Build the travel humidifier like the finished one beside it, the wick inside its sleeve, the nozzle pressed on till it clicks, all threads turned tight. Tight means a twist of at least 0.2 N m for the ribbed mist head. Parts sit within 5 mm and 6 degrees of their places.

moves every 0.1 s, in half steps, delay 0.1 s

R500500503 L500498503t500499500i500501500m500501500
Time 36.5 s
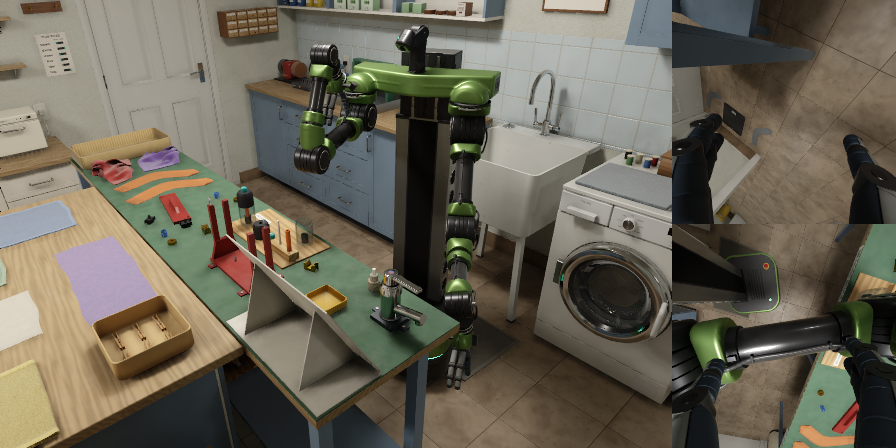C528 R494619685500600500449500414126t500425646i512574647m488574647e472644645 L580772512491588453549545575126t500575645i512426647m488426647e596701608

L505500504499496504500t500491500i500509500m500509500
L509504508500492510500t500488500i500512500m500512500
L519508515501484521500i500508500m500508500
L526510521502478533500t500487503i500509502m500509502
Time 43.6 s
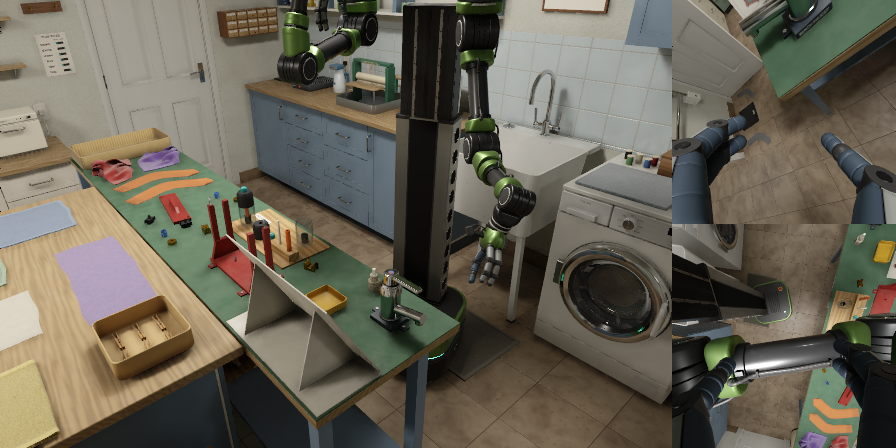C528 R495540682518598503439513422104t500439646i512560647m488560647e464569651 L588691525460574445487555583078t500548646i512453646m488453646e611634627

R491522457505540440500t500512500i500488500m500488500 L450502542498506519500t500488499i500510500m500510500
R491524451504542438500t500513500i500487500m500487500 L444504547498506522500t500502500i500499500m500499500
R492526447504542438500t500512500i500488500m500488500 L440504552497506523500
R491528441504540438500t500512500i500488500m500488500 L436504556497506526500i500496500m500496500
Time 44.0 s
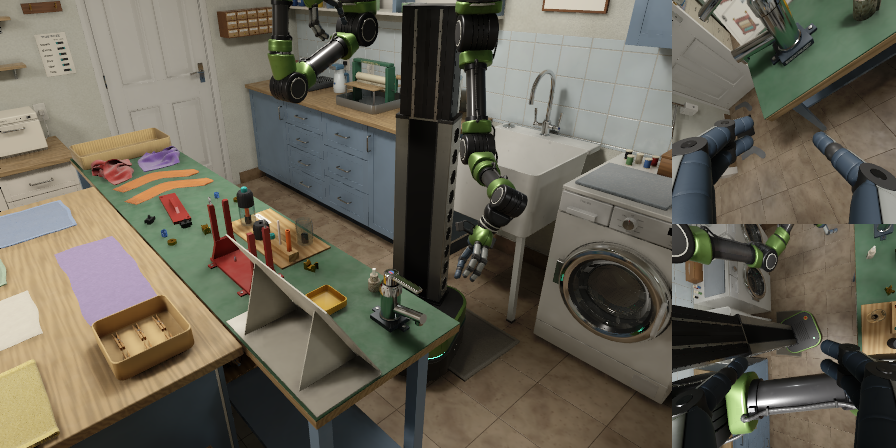C528 R494544674553585498431541440075t500454645i512546646m488546646e455587665 L578692532450568446484554583066t500542645i512458646m488458646e610637633

R492530437502540437500t500512500i500488500m500488500 L436502556497508526500
R494532431502540437500t500512500i500488500m500488500 L435502558498508524500
R495532427502540437500t500512500i500488500m500488500 L435502558499508523500
R495532424502540437500t500512500i500488500m500488500 L436502559499506523500
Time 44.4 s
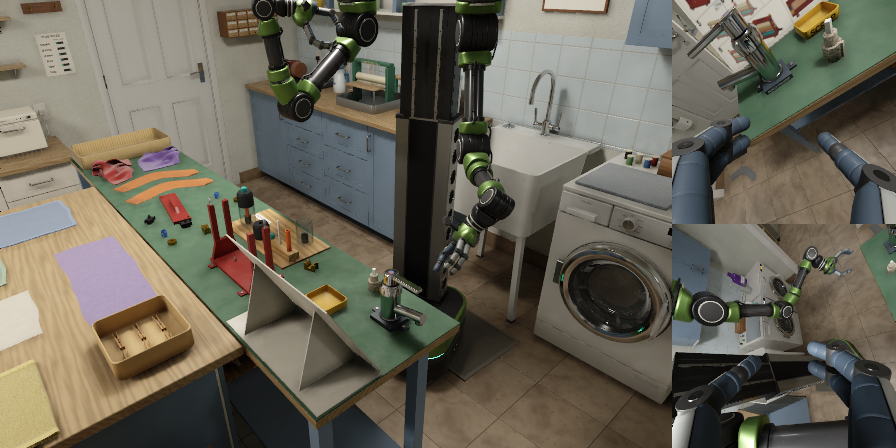C528 R493549661579559483440568458047t500468646i512532647m488532647e458607679 L566692542439559447479552583073t500546646i512456646m488456646e609640642

R496534419503540436500t500508500i500492500m500492500 L436500559501506521500
R497536415503542436500t500511497i500491498m500491498 L438500560501506521500
R495538411505544437500t500503500i500497500m500497500 L438500560501506521500
R493540407507546438500t500509497i500493498m500493498 L437500562502506520500
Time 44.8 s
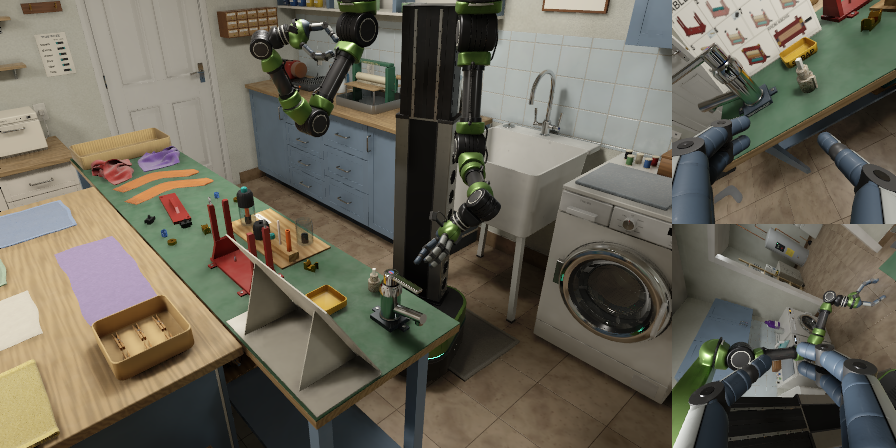C528 R492555643589521459467591474022t500481644i512520646m488520646e475629694 L553693554429549450475548584073t500546646i512455646m488455646e608643652

R490544404508548439500t500521491i500483494m500483494 L437498562502506520500
R486548403510550441500t500503500i500498500m500498500 L437500562502506520500
R480556404513554443500t500492503i500504502m500504502 L439500562503506518500
R475564404516556446500 L439500562503508518500
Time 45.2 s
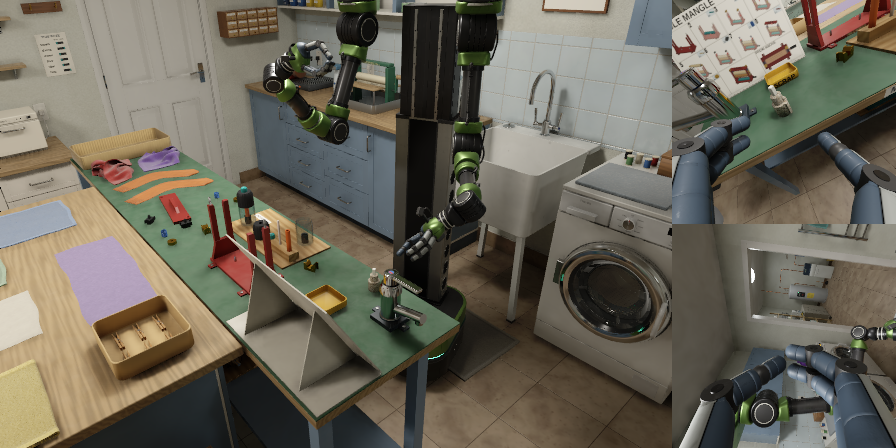C528 R489563625575493434496599486009t500488643i512514645m488514645e493639706 L541693565422541453472544585073t500546646i512455646m488455646e608644658

R468572407518558450500t500492503 L439500562505508517500
R461580412522560454500 L438500563505508517500
R453590418527562457500 L438498563505506517500
R447598426532564461500 L440500564506506515500
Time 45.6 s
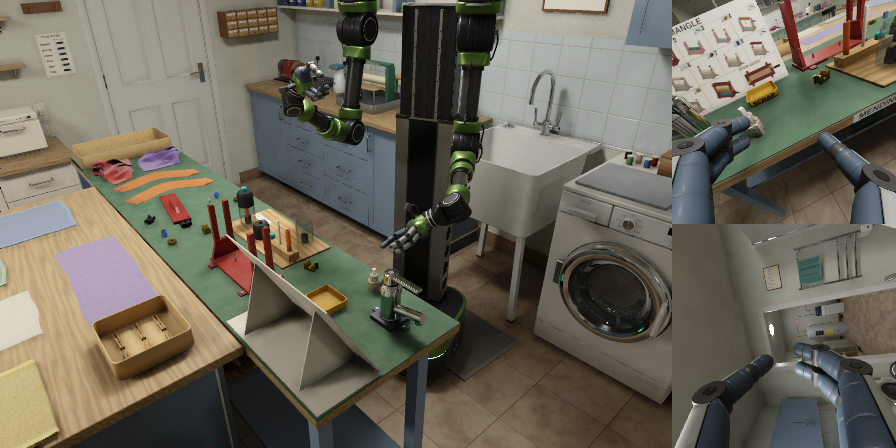C528 R481578608543486411522597495022t500480646i512519646m488519646e507644717 L529693576416534458472539588073t500546646i512455646m488455646e608644663

R444604436533562465500 L440498564507506516500
R443606446535560469500 L442500561507508513500
R452592461532548477500 L453500552506506512500
R463572472527536483500 L463498539504504508500
